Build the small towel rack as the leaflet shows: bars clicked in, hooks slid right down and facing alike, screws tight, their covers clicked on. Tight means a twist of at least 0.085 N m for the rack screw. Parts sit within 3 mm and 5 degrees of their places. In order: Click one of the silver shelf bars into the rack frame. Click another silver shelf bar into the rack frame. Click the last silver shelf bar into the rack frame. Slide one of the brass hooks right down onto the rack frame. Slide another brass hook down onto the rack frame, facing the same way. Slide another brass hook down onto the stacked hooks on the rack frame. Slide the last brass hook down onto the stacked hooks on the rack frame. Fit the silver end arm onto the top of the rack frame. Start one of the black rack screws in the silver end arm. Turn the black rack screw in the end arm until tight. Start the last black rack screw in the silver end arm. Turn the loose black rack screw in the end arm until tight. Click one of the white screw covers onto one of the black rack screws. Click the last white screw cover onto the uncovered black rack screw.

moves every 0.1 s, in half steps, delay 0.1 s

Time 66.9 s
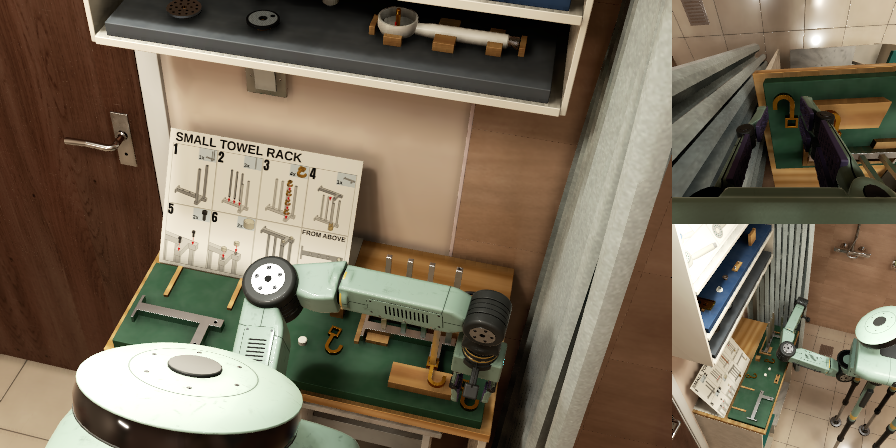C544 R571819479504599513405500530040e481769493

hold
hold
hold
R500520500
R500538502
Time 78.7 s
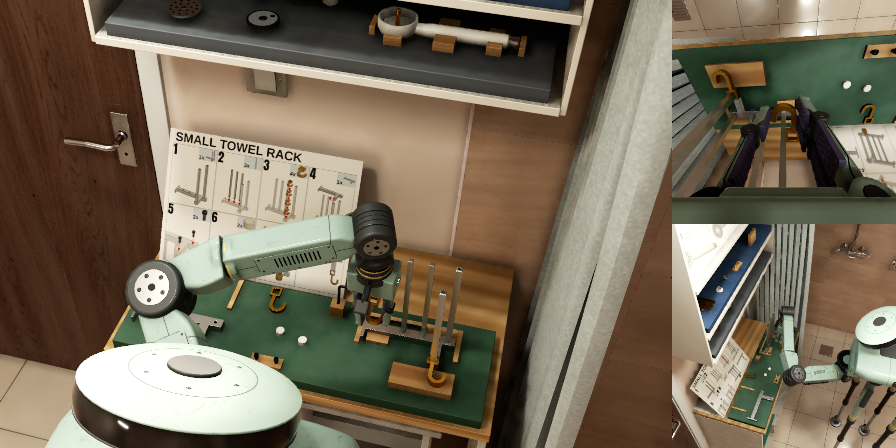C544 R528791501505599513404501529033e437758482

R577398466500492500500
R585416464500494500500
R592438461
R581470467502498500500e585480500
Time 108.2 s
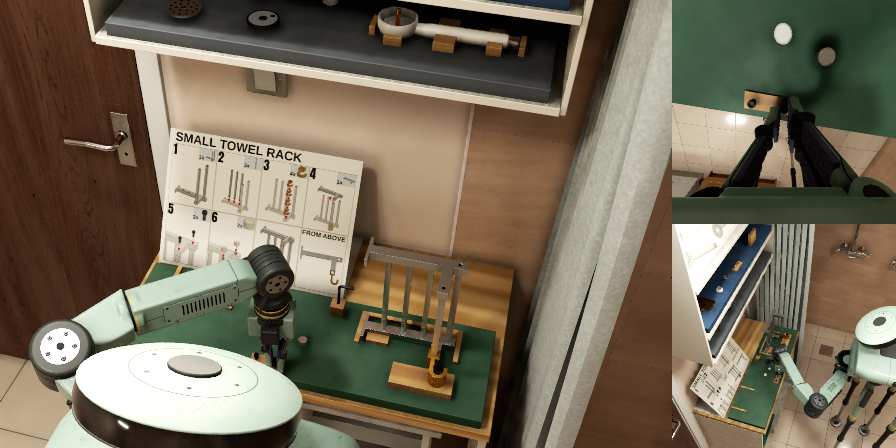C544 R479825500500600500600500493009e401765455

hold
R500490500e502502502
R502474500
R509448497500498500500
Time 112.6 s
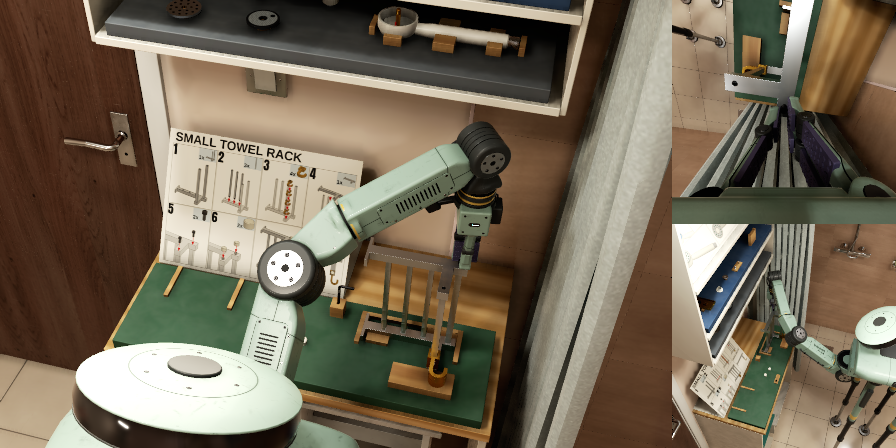C544 R565769514500600500509500600008e490745481

hold
R498502498500550500500
R497502495500600500500
R495502495500624500500
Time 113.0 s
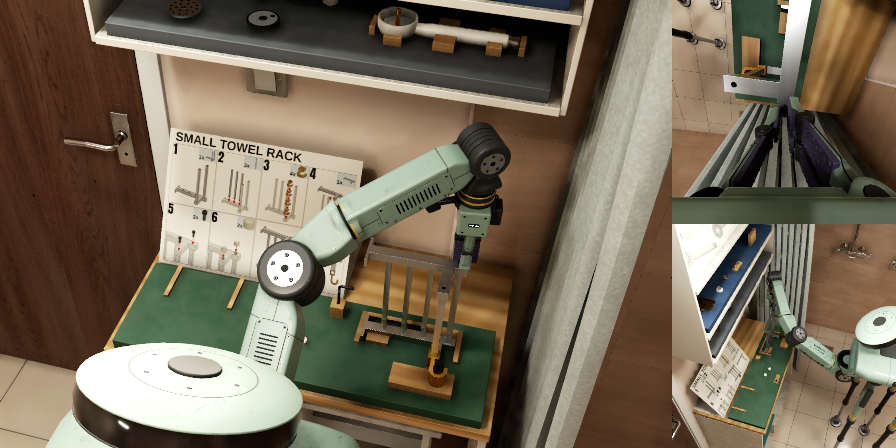C544 R565769514500600500520500598008e490745481

R495502495500626500500
R492502497500622500500
R492502499500622500500
R492502501500626500500e495506505
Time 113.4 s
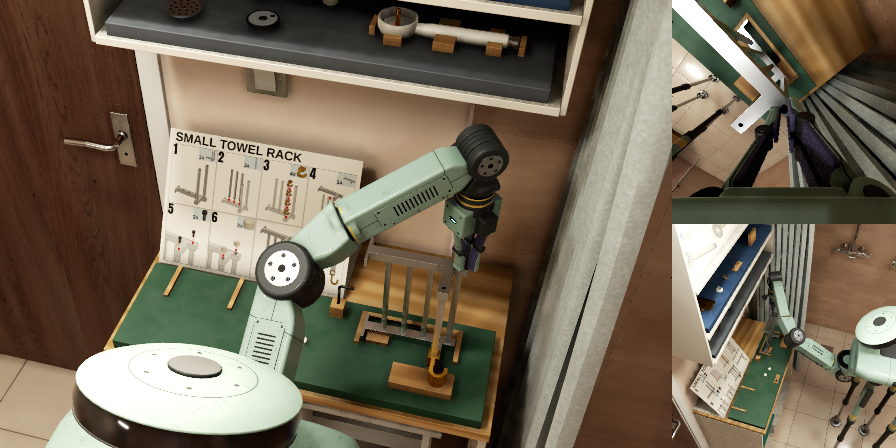C544 R565769513500600500589500546008e489748483

R492502501500626500500e495500503
R493502503500622500500e494498501
R493502505500626500500
R495502505500626500500e494500499
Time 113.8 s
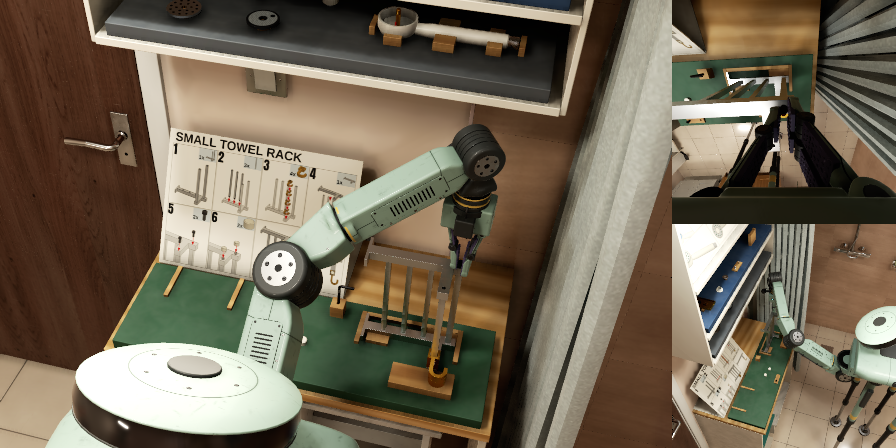C544 R563769513500600500591500459008e488749484

R495502505500622500500
R497502506500622500500e498498500
R499502508500624500500
R501502506500624500500e502498498
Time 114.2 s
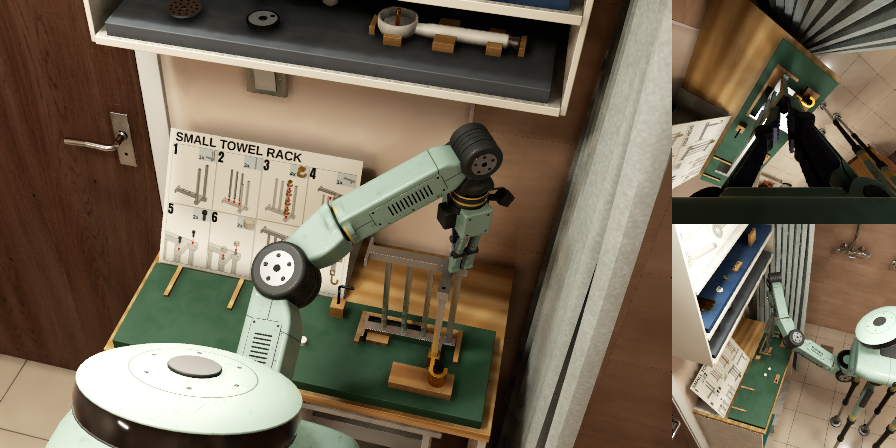C544 R562769514500600500525500403008e488749484

R501502506500624500500
R503502505500626500500e503498496
R505502505500626500500
R506502503500622500500e505498497
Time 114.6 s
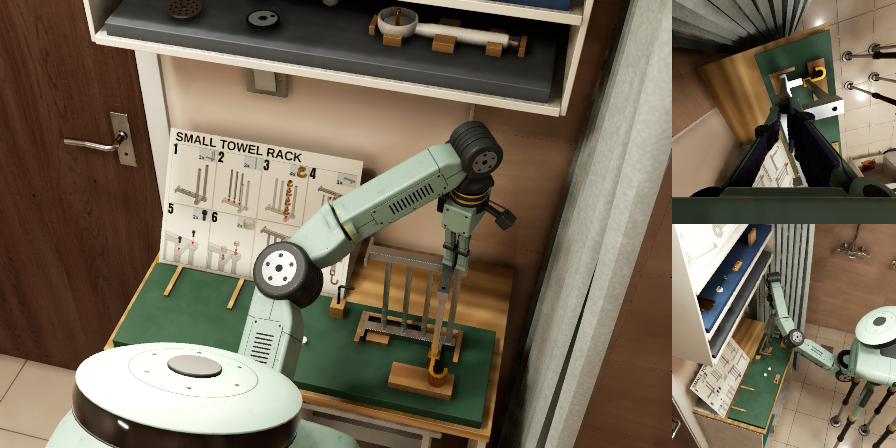C544 R562769515500600500439500420008e489749484

R506502503500624500500
R506502501500626500500e503498496
R506502499500624500500
R507502497500626500500e502500498
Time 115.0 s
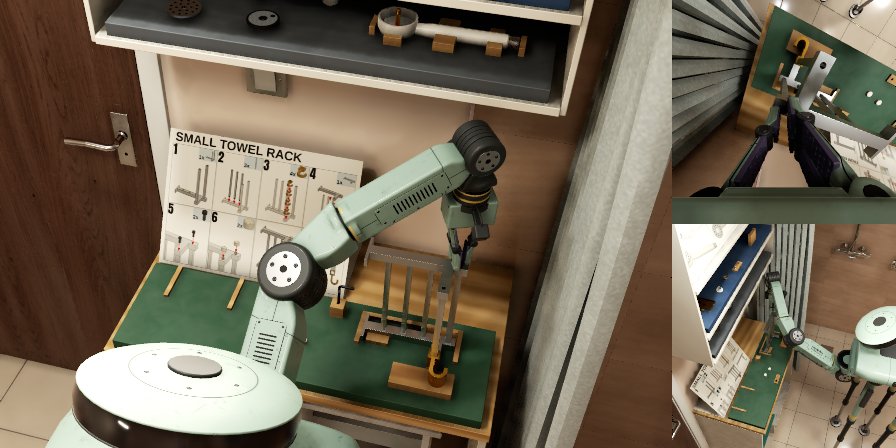C544 R564769516500600500401500486008e490749483

R505502497500618500500
R502502498500574500500
R500502500498530500500
hold
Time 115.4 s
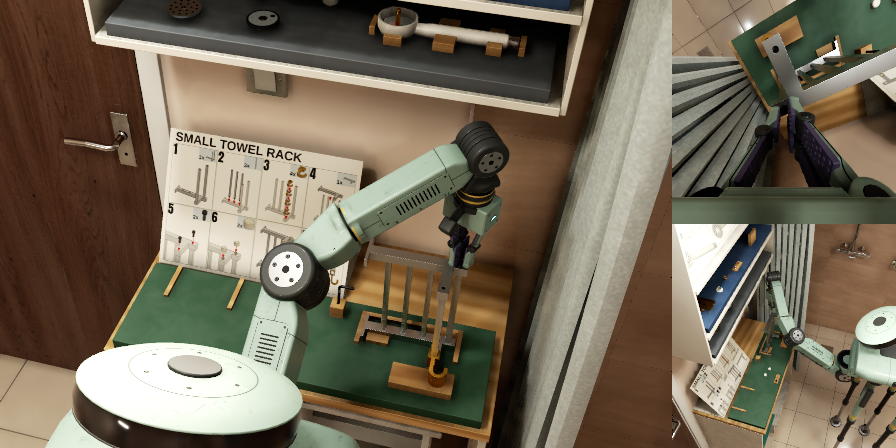C544 R565769516500600500425500567008e491749483

R498502500500500500500
hold
hold
R500500500500500500500
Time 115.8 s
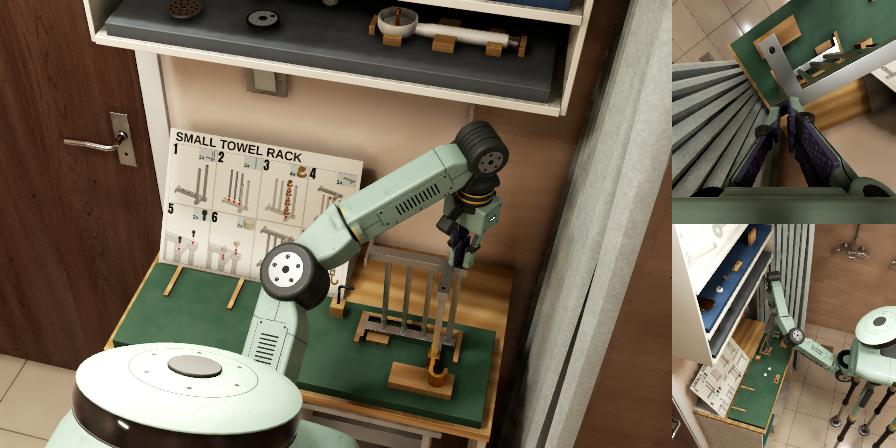C544 R565769516500600500427500569008e491749483

hold
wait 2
R500500500500500500510
R500500500500500500509
hold
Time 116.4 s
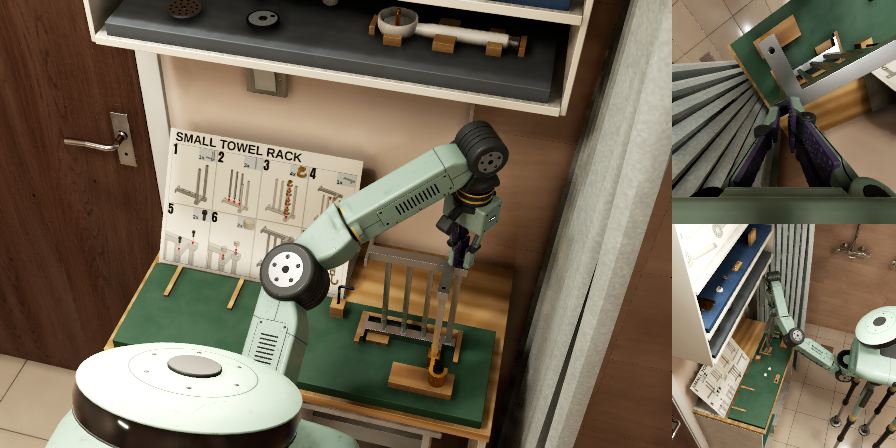C544 R565769516500600500428500569013e491749483

R500500500
R500500500500496500500
R498500502500458500500
R495500503500410502500
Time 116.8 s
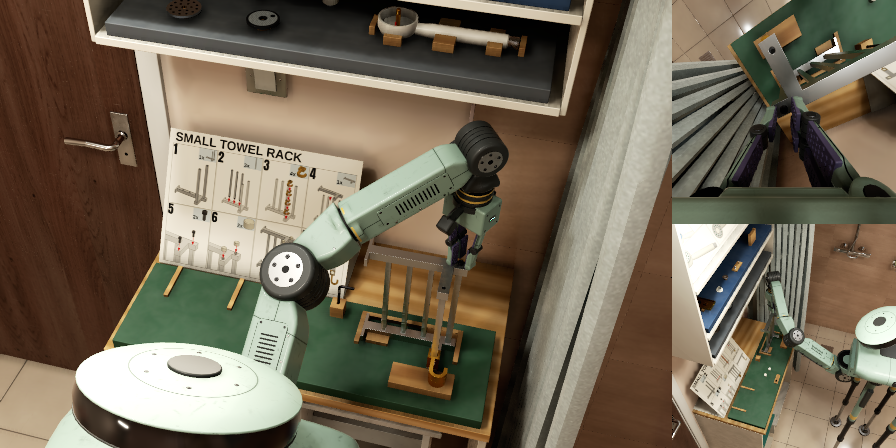C544 R565769516500600500425500567017e491749483

R493500503500382502500
R494500501500378500500e485480491
R492502499500376500500
R492500499500374500500
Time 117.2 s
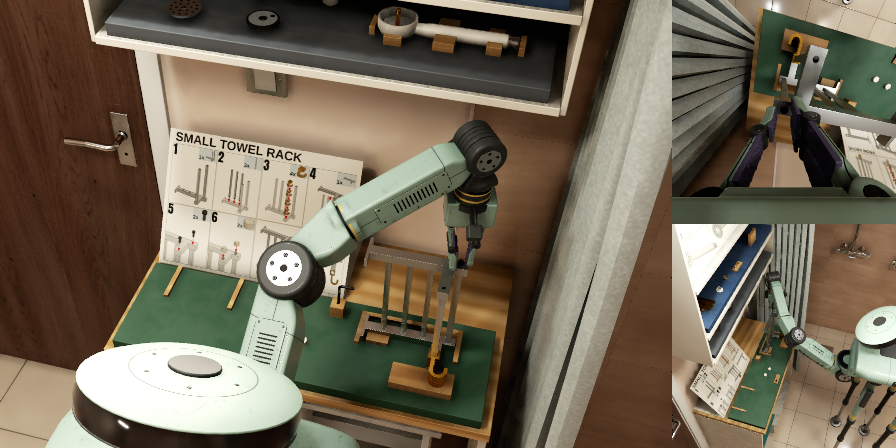C544 R564769516500600500400500490017e490747482

R494500497500378500500
R494500497500378500500
R495500495500376500500
R497500493500376500500e491492494
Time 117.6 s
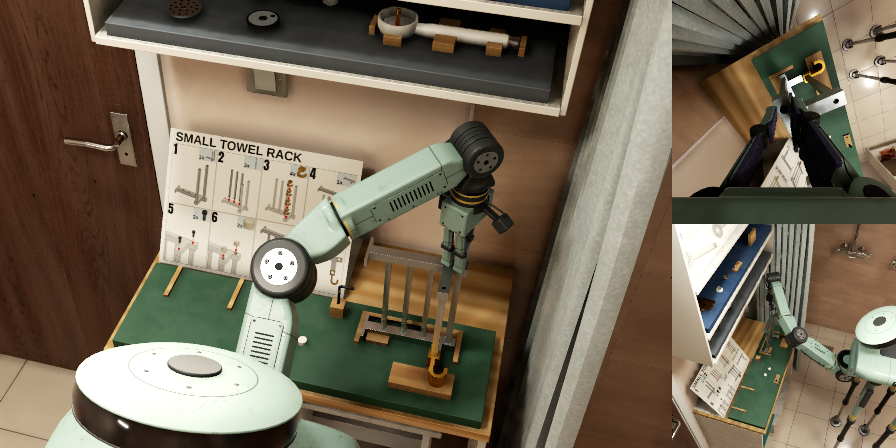C544 R562769515500600500445500416017e487743481

R499500494500378500500e494500499
R501500494500376500500e496502501
R501500494500374500500e498500502
R503500492500374500500e500500500
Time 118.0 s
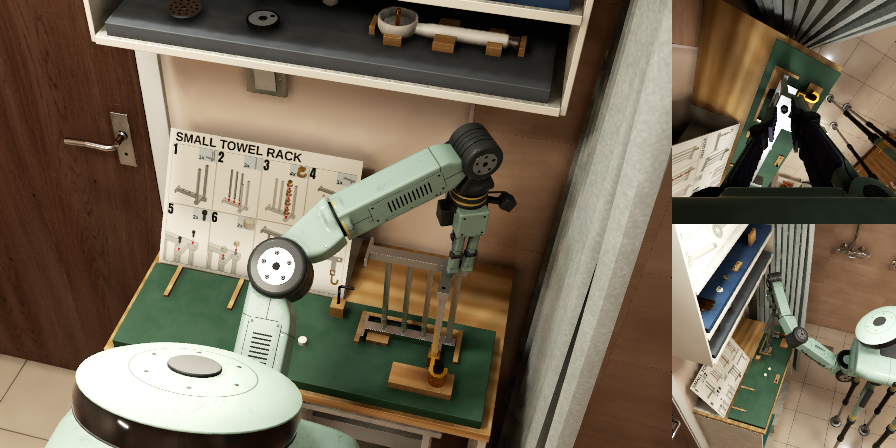C544 R562769514500600500529500404017e486742480

R505500495500374500500e502502500
R505500495500376500500e504500499
R507500497500374500500e504500499
R506498499500378500500e506500499
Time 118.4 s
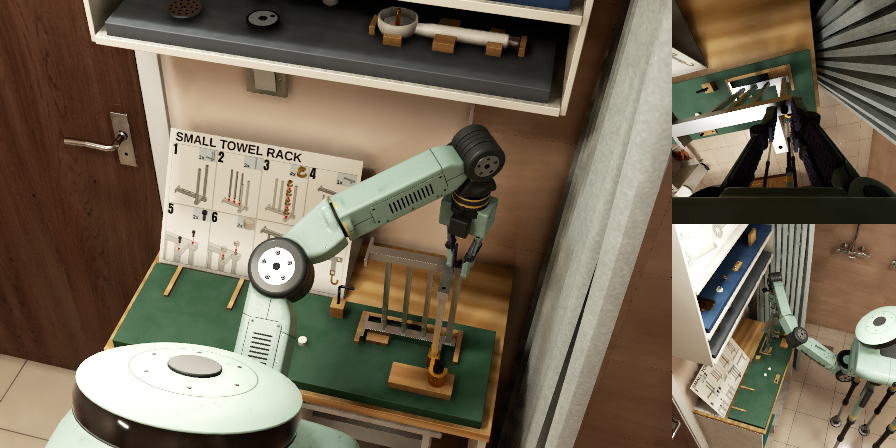C544 R563769513500600500593500464017e486742480

R506500501500376500500e508500499
R506500501500376500500e508502499
R506500503500378500500
R506500503500376500500e508500499
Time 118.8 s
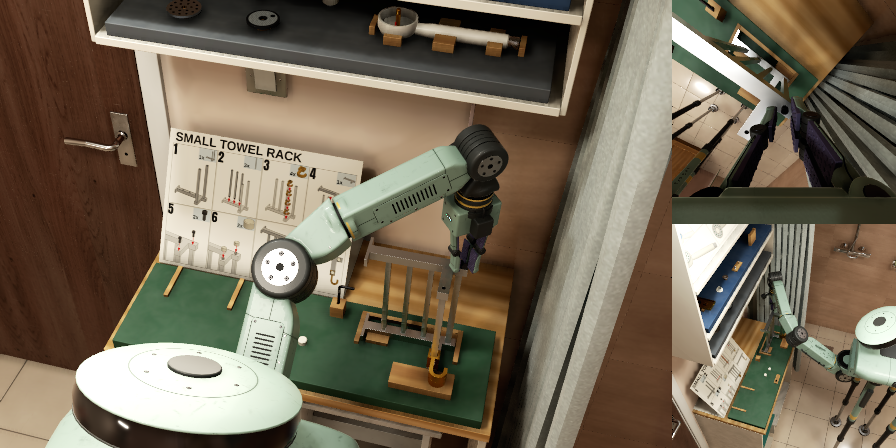C544 R564769513500600500587500550017e487742480

R505500505500376500500e508504501
R503500507500382500500
R501500504500414500500e504500499
R500498500500462500483
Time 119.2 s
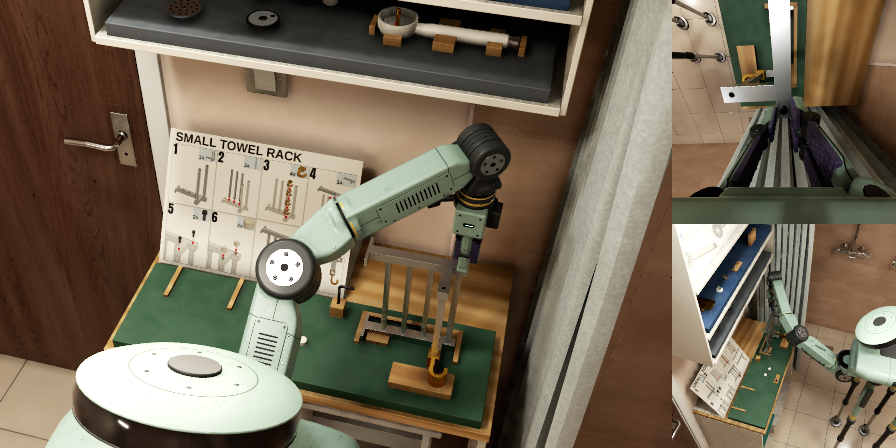C544 R565769514500600500519500598017e489742479

hold
hold
R502500500
hold
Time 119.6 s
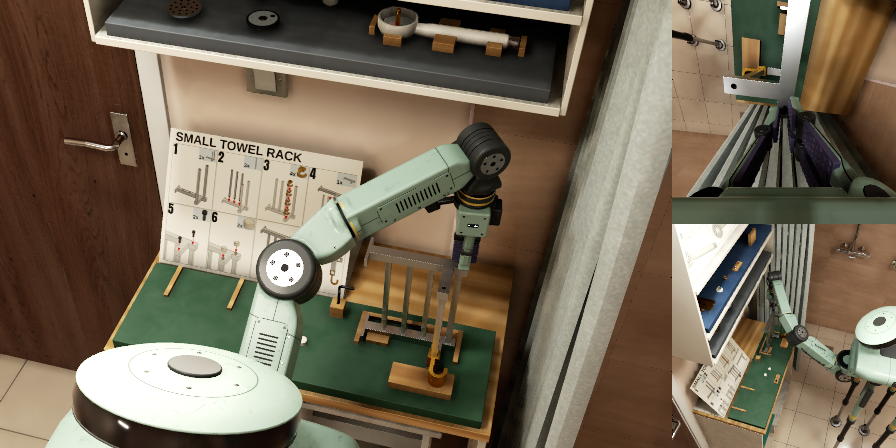C544 R565769514500600500512500599009e489742479

hold
R500500500500504500500
R500500498500540500500
R499500496500588500500
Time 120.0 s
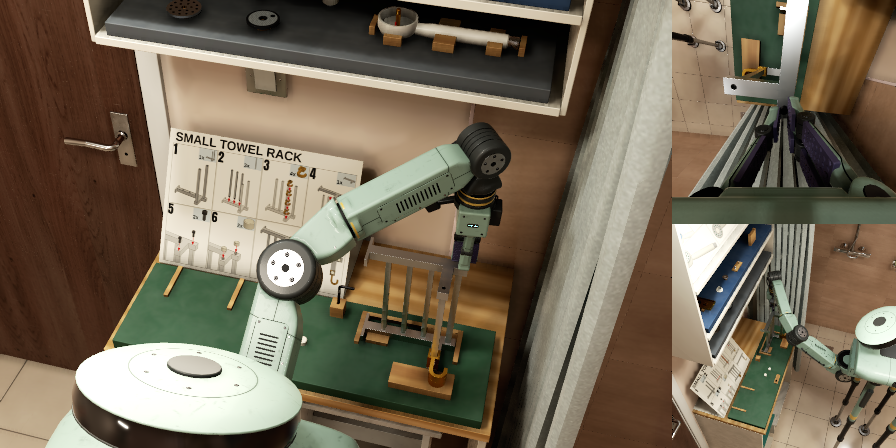C544 R565769514500600500515500599009e490742479

R497500493500616500500
R497500493500622500500
R495500495500626500500
R494500497498624500500
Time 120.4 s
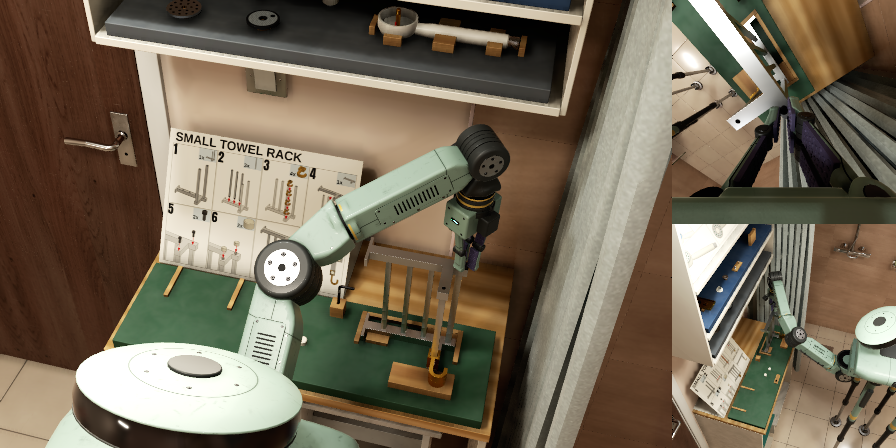C544 R565769513500600500583500556009e489745481

R492500499498626500500
R492500499500624500500
R492500501500622500500
R493502503500624500500e497506506
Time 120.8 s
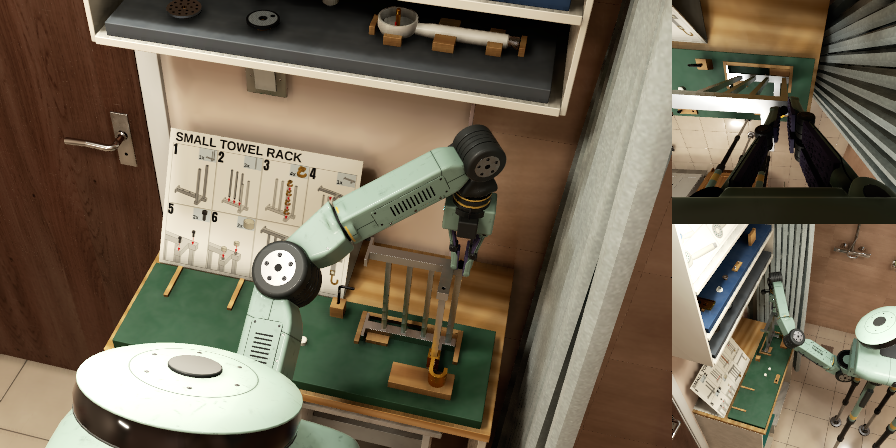C544 R563769513500600500595500470009e488748483

R495502505500624500500
R493500505500626500500e498500502
R495500505500622500500e498496498
R497502508500624500500
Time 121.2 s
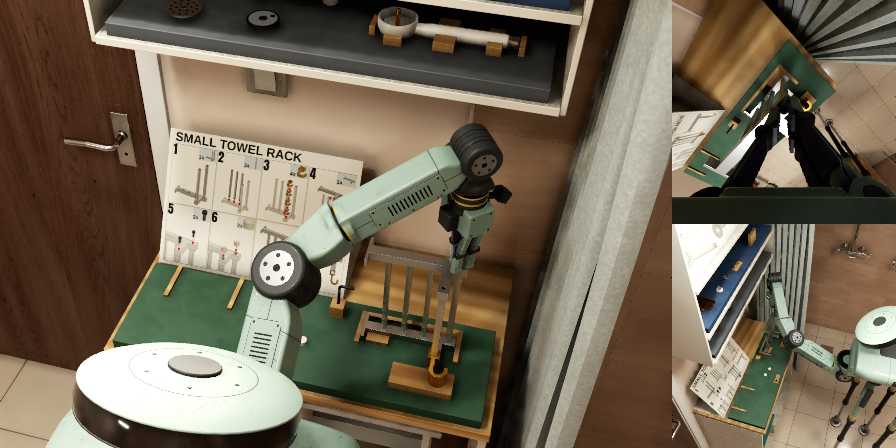C544 R563769514501600500537500407009e488749484

R499502508500626500500e502498498
R499502508502624500500e504496501
R499500506502626500500e504496499
R501500506502626502500
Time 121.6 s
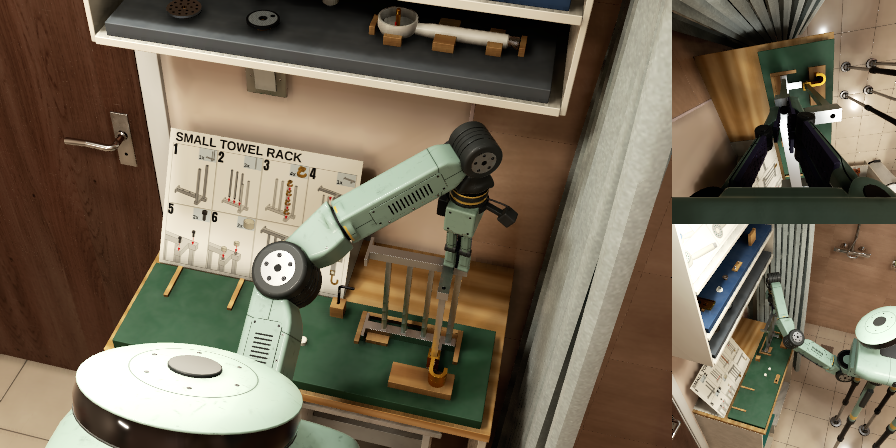C544 R563769515501600500450500413009e488749484

R503500505500624502500e509498495
R503500505500624500500
R504500503500622500500e505498497
R504500501502624500500
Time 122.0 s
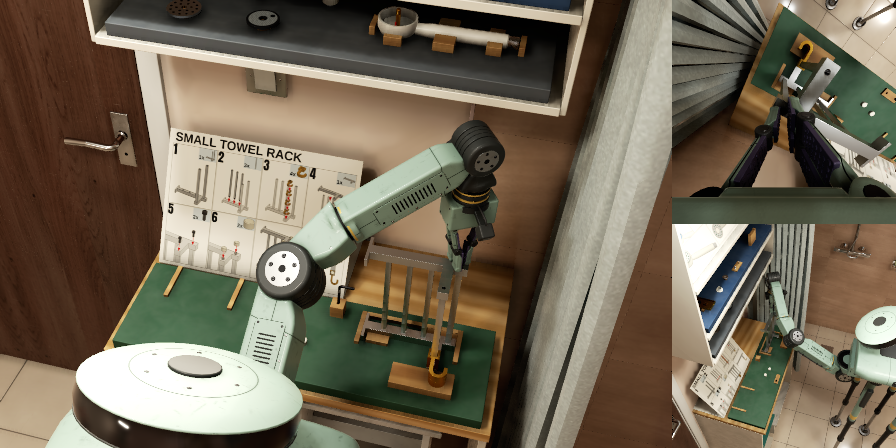C544 R564769516500600500404500474009e490749484

R504500501502624500500e505496497
R504500499500622500500
R502500498500586500500
R502500500500540500500
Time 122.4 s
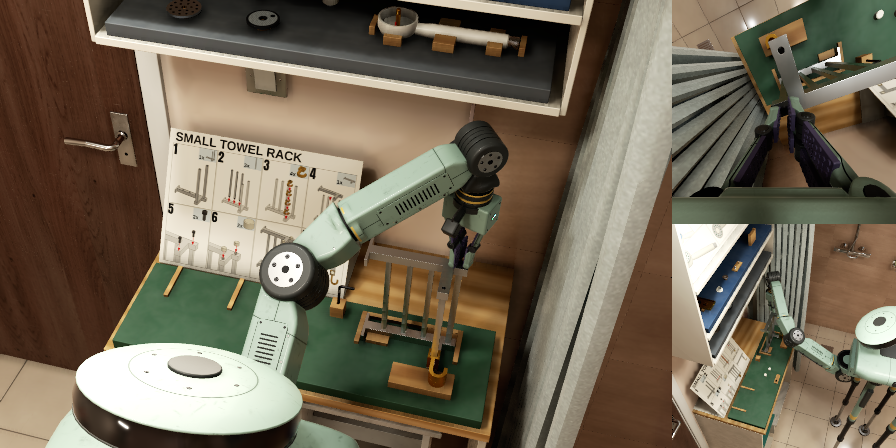C544 R565769515500600500424500565009e491749483

hold
hold
R500500502500498500510
R500500502500498500508
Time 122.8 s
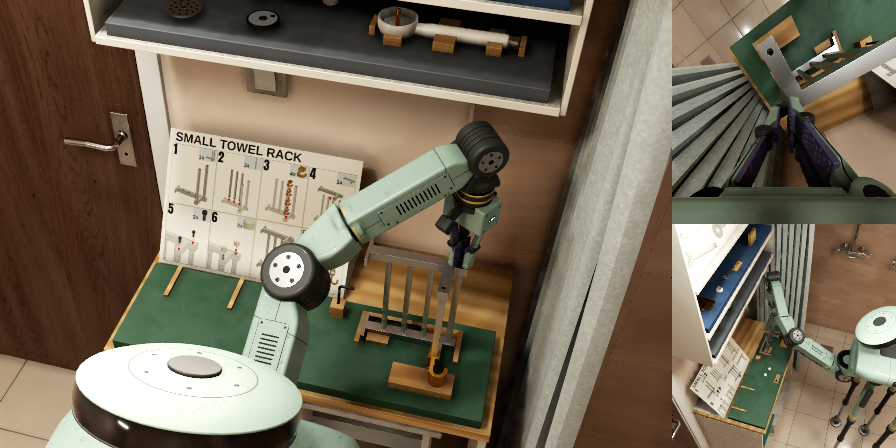C544 R565769515500600500430500571009e491750483

hold
R500500498
R500500498500498500500
R498500500500460500500e492490497
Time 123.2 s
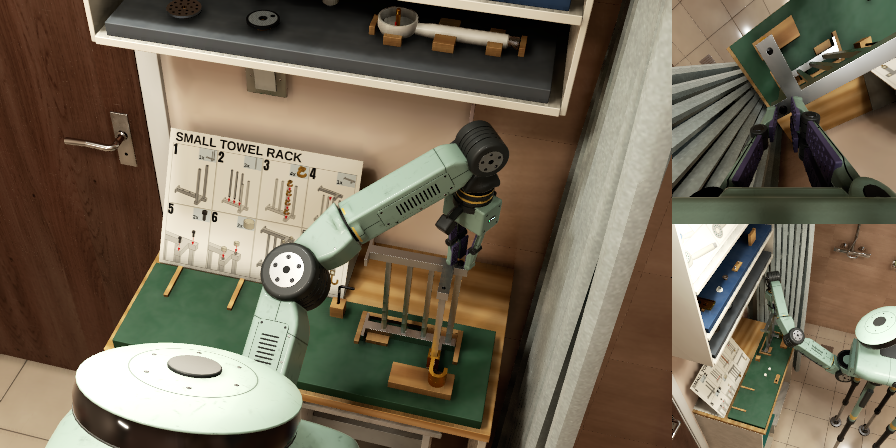C544 R565769516500600500429500570017e491750483

R495500503500412500500
R493500505502382500500
R493500503500378500500
R494500499500376500500
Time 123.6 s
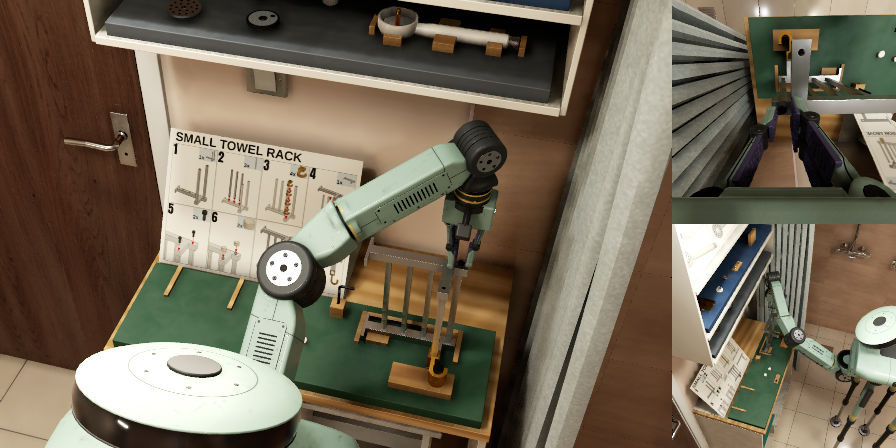C544 R564769516500600500401500515017e490747483

R494500497500376500500
R494500497500376500500
R494500497500376500500
R495500495500376500500
